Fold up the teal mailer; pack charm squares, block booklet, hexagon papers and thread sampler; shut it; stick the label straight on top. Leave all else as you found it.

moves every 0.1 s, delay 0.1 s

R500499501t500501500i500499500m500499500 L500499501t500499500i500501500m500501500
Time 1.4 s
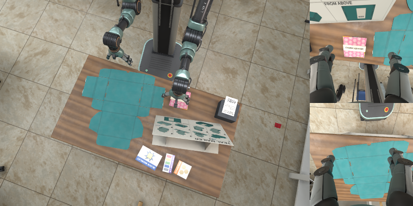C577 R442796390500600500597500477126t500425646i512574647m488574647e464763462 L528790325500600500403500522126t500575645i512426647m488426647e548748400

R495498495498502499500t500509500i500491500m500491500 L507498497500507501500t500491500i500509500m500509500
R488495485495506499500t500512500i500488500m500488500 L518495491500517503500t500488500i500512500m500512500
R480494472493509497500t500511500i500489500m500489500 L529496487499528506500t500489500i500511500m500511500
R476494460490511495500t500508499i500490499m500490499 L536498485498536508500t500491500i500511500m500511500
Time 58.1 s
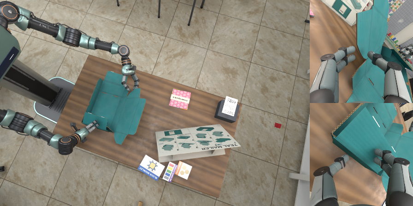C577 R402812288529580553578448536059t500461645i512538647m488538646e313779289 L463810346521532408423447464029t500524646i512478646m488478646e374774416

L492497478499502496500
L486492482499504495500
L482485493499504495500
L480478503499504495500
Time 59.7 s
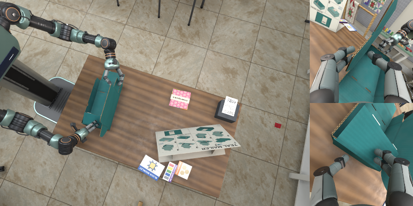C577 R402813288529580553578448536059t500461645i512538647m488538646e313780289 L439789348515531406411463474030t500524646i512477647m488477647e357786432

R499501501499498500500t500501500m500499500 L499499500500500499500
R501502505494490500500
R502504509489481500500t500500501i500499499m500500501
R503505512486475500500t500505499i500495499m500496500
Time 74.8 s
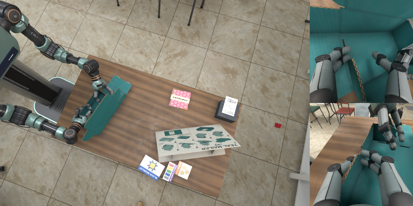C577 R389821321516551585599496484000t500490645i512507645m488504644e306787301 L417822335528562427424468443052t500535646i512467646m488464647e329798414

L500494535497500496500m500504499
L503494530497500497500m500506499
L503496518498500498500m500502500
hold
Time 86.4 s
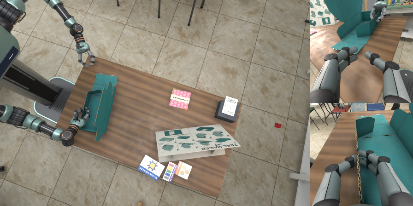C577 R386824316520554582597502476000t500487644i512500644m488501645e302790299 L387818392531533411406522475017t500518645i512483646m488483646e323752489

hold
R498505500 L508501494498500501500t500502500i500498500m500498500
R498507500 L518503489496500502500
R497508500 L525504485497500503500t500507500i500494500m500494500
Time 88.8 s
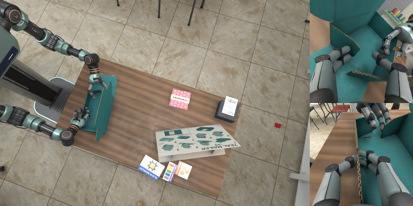C577 R386824316520554582597501476000t500487644i512500644m488501645e302790299 L407822335513551415418457462050t500534645i512466647m488467647e328799416

L514504471504497498500
L511502481502498498500
L503500496501498498500
L493498511500499498500
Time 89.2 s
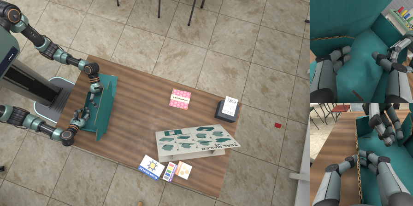C577 R386824316520554582597501476000t500487644i512500644m488501645e302790299 L412824324518554418419461457049t500534645i512468646m488467647e330798407

L488497524499499497500
L488496532499499496500
L493495535499499496500i500499500
L500493535499499497500
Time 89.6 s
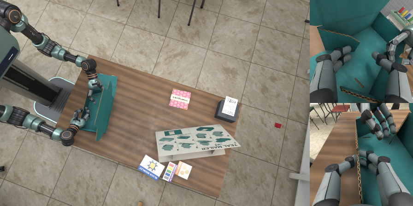C577 R386824316520554582597501476000t500487644i512500644m488501645e302790299 L408822335522552418418465456049t500534645i512468646m488467647e324799420

L503494525499499498500
L502497512
hold
hold
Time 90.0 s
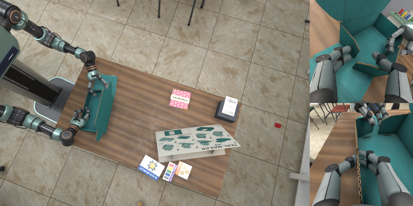C577 R386824316520554582597501476000t500487644i512500644m488501645e302790299 L409820344524551417417466455050t500534645i512468646m488467647e324798428

hold
hold
hold
L501501499
hold
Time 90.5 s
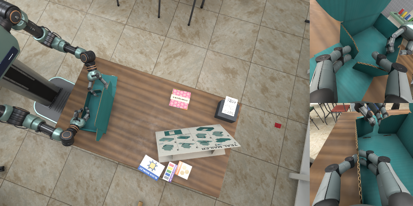C577 R386824316520554582597501476000t500487644i512500644m488501645e302790299 L409820344524551417417466455050t500534645i512468646m488467647e325798428

hold
L499499501500499501500
L496494508498498508500
L492489515496496516500
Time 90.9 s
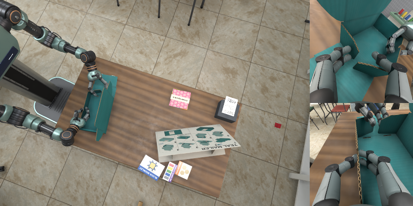C577 R386824316520554582597501476000t500487644i512500644m488501645e302790299 L409820345524551417418464455050t500534645i512468646m488467647e325798430

L488488518495494524500
L484491516493494530500
L483496511493493534500
L485501504494493534500
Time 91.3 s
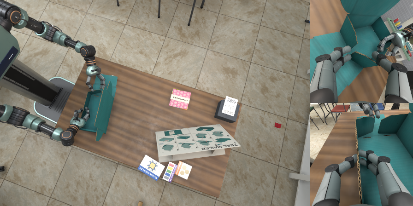C577 R386824316520554582597501476000t500487644i512500644m488501645e302790299 L403816352512550414441434453050t500534645i512468646m488468647e328795441

L492503489496494527500
L501503474499496517500
L504504464501498510500
L502506462502499505500
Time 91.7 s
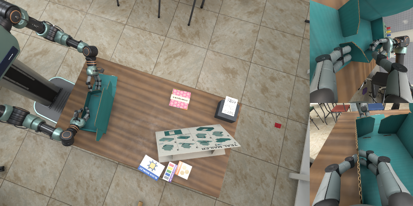C577 R386824316520554582597501476000t500487644i512500644m488501645e302790299 L400817346501549413471417453050t500534645i512467646m488467647e330797430

L494508463501500502500
L486508467500501501500
L481505474
L481501483500501499500
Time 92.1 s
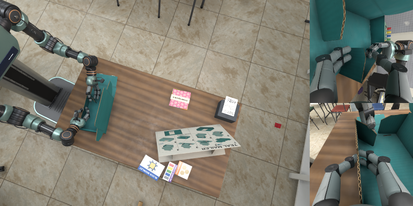C577 R386824316520554582597501476000t500487644i512500644m488501645e302790299 L397820331499550413474416452050t500534645i512467646m488467647e325799415

L491499495500500498500
L504499505500499498500
L515498517499498497500m500499500
L521496526499498496500
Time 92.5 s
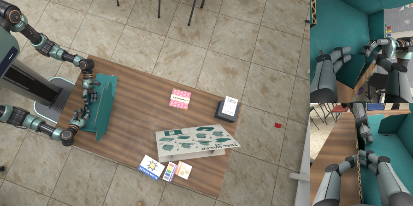C577 R386824316520554582597501476000t500487644i512500644m488501645e302790299 L395820331501550413472417452050t500534645i512467646m488467647e324799417

L517494533498498494500
L509492533498498494500m500501500
L502494525499498495500m500501500
L501497511
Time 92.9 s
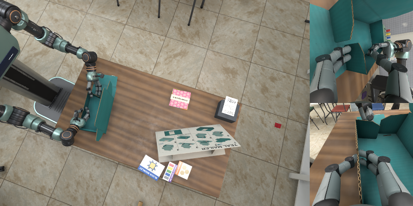C577 R386824316520554582597501476000t500487644i512500644m488501645e302790299 L401818344507547412467418453050t500534645i512467646m488467647e326797432

hold
L500500500
hold
hold
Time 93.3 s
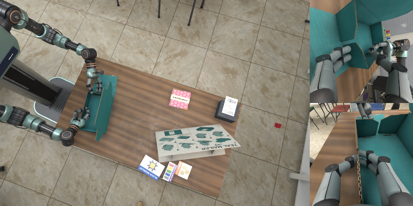C577 R386824316520554582597501476000t500487644i512500644m488501645e302790299 L401817346508547412466418453050t500534645i512467646m488467647e326797434

L504490496501501494500
L507480493503503488500
L506471493506504480500
L501469497508504475500t500496500i500504500m500504500
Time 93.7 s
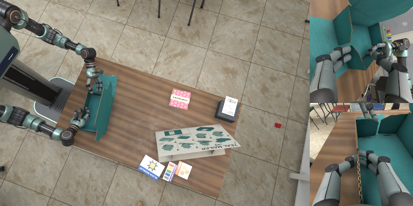C577 R386824316520554582597501476000t500487644i512500644m488501645e302790299 L403812345512548413456424452050t500534645i512467646m488467647e328797432

L491476503511504472500t500489500i500512500m500512500
L481489509514504472500t500489500m500512500
L474504513516504474500t500489500i500512500m500512500
R498507500504500501500 L471516517518505477500t500497499i500502499m500503499
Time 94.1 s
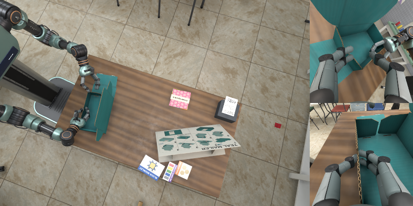C577 R386824316520554582597501476000t500487644i512500644m488501645e302790299 L398804347528555421428458445030t500524645i512477647m488477647e315798431

R500500500505500505500 L471527521520506480500t500487496i500510497m500511497
R503491501506500510500 L474534523520506482500t500496500i500504500m500504500
R507482501506500513500 L480536522518506485500t500498501i500503501
R508476501506499515500 L487532519515505487500t500500501i500500501m500501500
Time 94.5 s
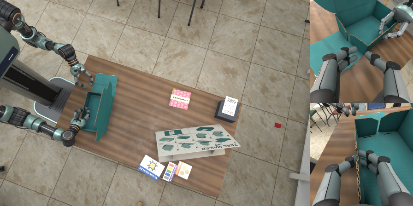C577 R387822316515553583596512475000t500487644i512500644m488501645e307787298 L387817357539565435416497446014t500516644i512484645m488485646e293796429

R508477501505499515500 L494529517512505488500t500486495i500511496m500512496
R508481500503500514500 L500525515509504488500t500497499i500503499m500503499
R505489500502500509500 L508518509502503488500t500490496i500509497m500508497
R501496500 L516510503494501490500t500508504i500494503m500493503
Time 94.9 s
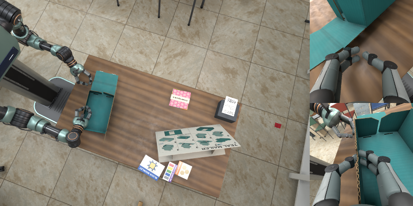C577 R391813316504551586592532477000t500487644i512500644m488501645e315780295 L386828363548567443414520452003t500510642i512490644m488491644e287793433

L520505500489499491500t500507503
L521504499487498492500m500491503
R498502501500500498500 L519504498488498494500m500492503
R496506501500500495500 L518504498489499495500t500502500i500497500m500492502
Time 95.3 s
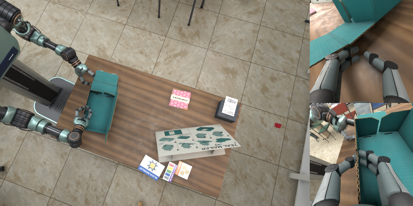C577 R391813316504550586592533477000t500487644i512500644m488501645e315780295 L395830363556550434418524448013t500516645i512485647m488488645e293793440

R493513501499500489500 L511502499493501497500m500492503
R489520501498500484500 L506500500496502499500t500504500i500495499m500490502
R488522501498500482500 L504497499496505499500i500495500m500490502
R489522502498500483500 L505493498496508498500t500505501i500493500m500490501
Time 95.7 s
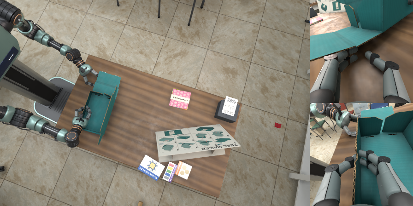C577 R388819317513551585596516476000t500487644i512500644m488501645e306787298 L399830363557542429418523447021t500519645i512482646m488480647e298793443

R494519502498500489500 L506488496499511495500t500504500i500493500m500497499
R497517501 L505487495503512493500t500505500i500492500
R498513500 L506486493506514491500t500504500i500493500
R498513499499500501500 L507487492508514490500t500505500i500492500m500498500
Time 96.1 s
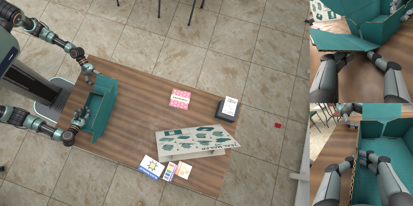C577 R387824317520550584597501476000t500487644i512500644m488500644e302789298 L401825361548538421413529461032t500524645i512475646m488475647e306793447

L508487490508515489500t500504500i500493500
L507488489507516490500t500505500i500493500m500495500
L507488488506518490500t500504500i500494500
L508489487507518489500t500505500i500494500m500495500
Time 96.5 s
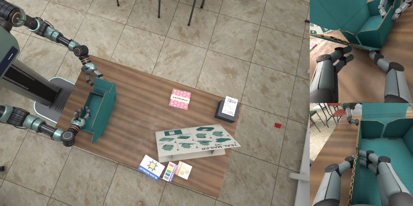C577 R387824317520550584597501476000t500487644i512500644m488500644e303789298 L404820357535540415413546486042t500529645i512468646m488472647e316794446

L508490486508518489500i500495500m500496500
L507490484510519489500t500505500i500494500m500495500
L507490483512520488500t500504500i500494501m500496500
L507491482513520488500t500504500i500494501m500495500
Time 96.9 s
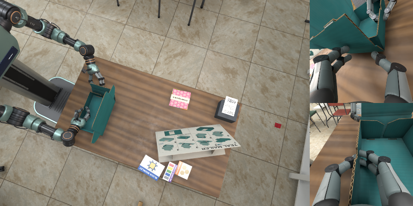C577 R387824317520550584597501476000t500487644i512500644m488500644e303789298 L406816352519546413422560515052t500534645i512463646m488467647e327796439

L506492482514521489500t500503500
L505495482516522491500t500503500m500497500
L504497483517521493500
L504497482518521494500t500502500m500498500
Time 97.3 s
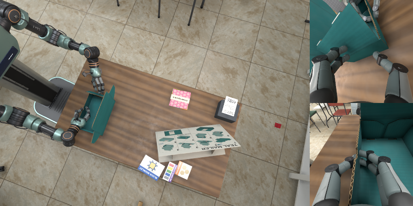C577 R387824317520550584597501476000t500487644i512500644m488500644e303789298 L408813345501562422442564550059t500538645i512459647m488463647e340796423

L502499484517519495500i500499500
L502499486514516496500i500500501
L500501491509510498500i500502500
R498513500 L500502495i500503500
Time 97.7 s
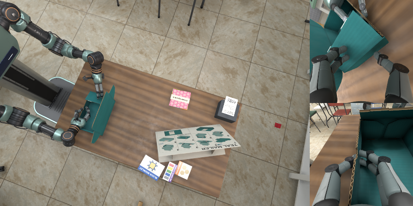C577 R387824317520550584597501476000t500487644i512500644m488500644e303789298 L408812340489577437463555575061t500539645i512458647m488463646e347792407

hold
Li500502500m500498501
L500503498501501500500i500501500m500500501
L500506494505508494500t500496499i500503499m500503500
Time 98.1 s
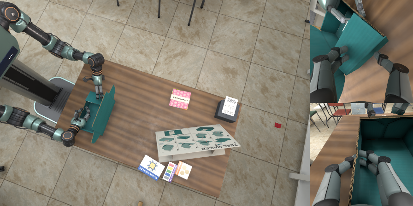C577 R387824317520550584597501476000t500487644i512500644m488500644e303789298 L408813339488578439464554576060t500539645i512461647m488463646e348792407

L500509490510516489500t500491499i500506499m500507499
L500511488512520486500t500483497i500512498m500513498
L500511488512521486500t500483497i500513498m500514498
L501512490513521488500t500503501i500499501m500498501
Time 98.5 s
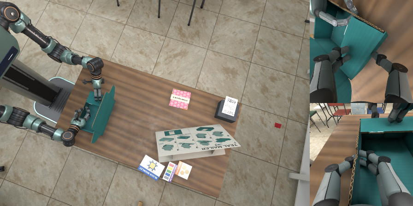C577 R387824317520550585597501476000t500487644i512500644m488500644e303789298 L408816336490587453492547588046t500532644i512469645m488469645e347790395

L503514489515520491500t500503502i500497502m500497502
L505517491515518495500t500504502m500494502
L505518496514514499500i500500501m500499501
L504518500512509501500t500492499i500505499m500506499
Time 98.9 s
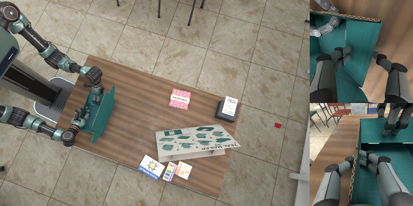C577 R387824317520550585597501477000t500487644i512500644m488500644e303789299 L410821334489596474522527594052t500536646i512468647m488466647e349784384

L503516502510505501500
L503512502507502500500i500505499
L502510502504501499500t500495499i500505500m500505500
L502508503502500499500t500496499i500505500
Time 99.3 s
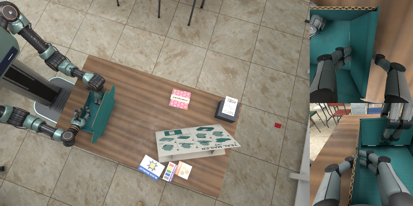C577 R387824317520550585597501476000t500487644i512500644m488500644e303789299 L411826335487598488529516594042t500530645i512472646m488471646e351782381

L502508503502500498500t500496499i500505500m500505500
L502508503502500498500t500495499i500505499m500505499
L501507503502500498500t500494499i500505499m500506499
L501504503t500494499i500506499m500506499
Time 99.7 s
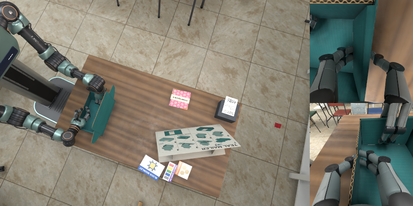C577 R387824317520550585597501476000t500487644i512500644m488500644e303789299 L411829336489599490530512595033t500525644i512476646m488475646e350783381

L502502502t500494499i500506499m500506499
L502501502t500494499i500507499m500506499
Lt500493499i500508499m500507499
L501501503t500493498i500509498m500509498
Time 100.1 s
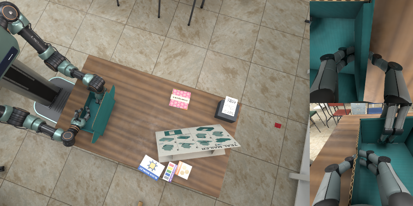C577 R387824317520550585597501476000t500487644i512500644m488500644e303789299 L411829337490599491530512595026t500521644i512478646m488478645e350783381

L502501504t500492498i500510498m500510498
L502501504498500501500t500490497i500511497m500511498
L502500504495500502500t500490497i500512497m500511497
L502500504493500502500m500512497
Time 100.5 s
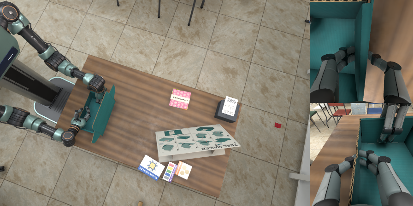C577 R387824317520550585597501477000t500487644i512500644m488500644e303789299 L412829337489599489530514594024t500519644i512479646m488479646e350783383

L502500504493500502500t500490496i500514496m500513496
L502500504493500502500t500489496i500515495m500514496
L502500504494500502500m500515495
L502499504494500502500t500489496i500516494
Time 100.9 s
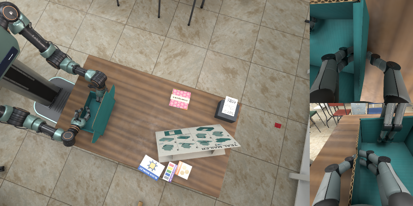C577 R387824317520550585597501477000t500487644i512500644m488500644e303789299 L412829338486597479529524592022t500517643i512479647m488479646e351785388

L502498504494500502500t500487495i500518493m500517494
R497513499 L502498503495500502500t500487495i500518493m500517494
Lt500487495i500517494m500516494
Lt500486495i500516494m500515495
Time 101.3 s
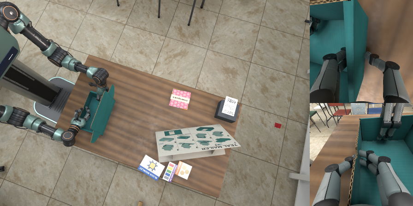C577 R387824317520550585597501477000t500487644i512500644m488500644e302789299 L412829339483595472529531591012t500513642i512484645m488485645e352786391

Lt500486494i500516494m500514494
Lt500485493i500515494m500513495
L501499499497500501500t500484493i500514495m500512496
L501499499494500502500t500483492i500514494m500513495
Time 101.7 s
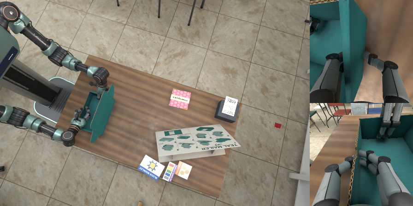C577 R387824317520550585597501477000t500487644i512500644m488500644e302789299 L412829339483595472529532590005t500512642i512490644m488490644e352786391

L501499500492500502500t500482491i500515493
L501499500492500502500t500480490i500517492m500515493
L501499500494500502500
L501499499
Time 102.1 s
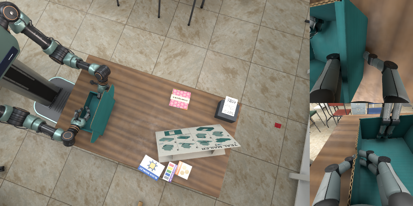C577 R387824317520550584597501477000t500487644i512500644m488500644e302789299 L412829339481591463527542587005t500511643i512489645m488490645e353787396

Lt500479489i500520490m500517491
hold
L500499498500500500500t500478488i500521489m500518490
L500501498504500498500
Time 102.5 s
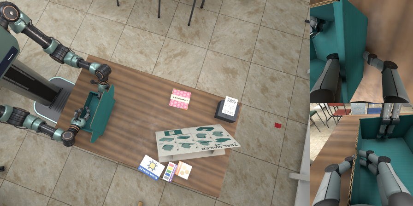C577 R387824317520550585597501477000t500487644i512500644m488500644e302789299 L412829339480590462527542586004t500511642i512489645m488490645e353787396

L500503497509500497500t500476487i500522489m500519490
L500505497512500496500
L499506497514500496500
L499509497514500496500
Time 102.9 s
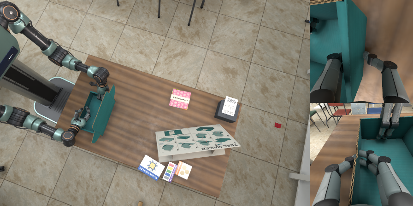C577 R387824317520550584597501477000t500487644i512500644m488500644e303789298 L412830339486596477529527592003t500510642i512490645m488490645e352785389

L500511497514500496500
L500514497514500496500
L500516497514500497500t500475486i500520490m500519491
L500516498509500498500
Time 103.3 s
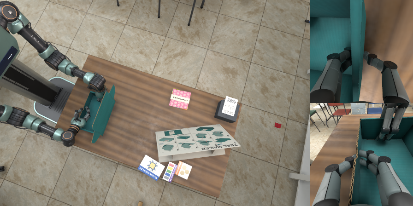C577 R387824317520550584597500476000t500487644i512501644m488500644e303789298 L412830339492600495530507595003t500511642i512491644m488491643e350782381

hold
hold
R498510500t500523488i500484491m500483491 L499508500
R498507501t500509496i500493497m500493497 L499502500t500481489i500515493m500514494
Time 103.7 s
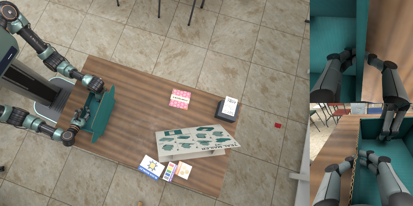C577 R387824317520550584597501476000t500487644i512501644m488500644e303789298 L412830339493600497530505595003t500511643i512491644m488491644e349782380

R498504502t500499500i500501500m500501500 L499501500t500493497i500505498m500505498
R498499503t500498500i500502500m500502500 Lt500501500i500499500m500499500
R499485503t500498500i500503500m500503500 Lt500502500i500498500m500498500
R500469503t500497500i500504500m500503500 L499499501t500502500i500497500m500497500
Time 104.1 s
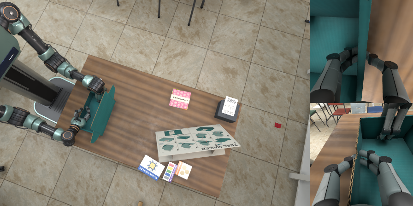C577 R387823318519551584597502476002t500484644i512503644m488503645e302790300 L412830338492600498530504595007t500513643i512490644m488489644e349783380

R499462501500500499500t500490501i500516501m500516501 L501487501497500499500t500503500i500496500m500497500
R497463496499499497500t500488501i500516502m500516502 L504472500493500497500m500497500
R490468482496499491500t500493501m500514502 L506464499490500495500
R484473470493500484500t500500501i500507501m500508501 L507464499490500493500t500503501i500496501m500496501
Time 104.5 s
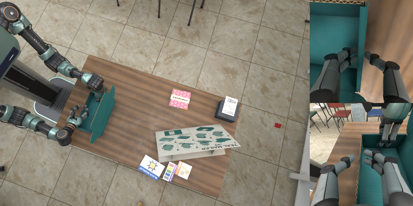C577 R385807315522552582597495477026t500474645i512517646m488517646e301790299 L415820338496599489531512595013t500516643i512486644m488486644e349783381

R484479470492500480500t500504500 L506467502490500491500t500504502i500495502m500495502
R488484476492500480500t500504500 L503472508490500488500t500505502i500494502m500494502
R494491488495500487500 L495485525490500485500
L489496541490500482500m500497501
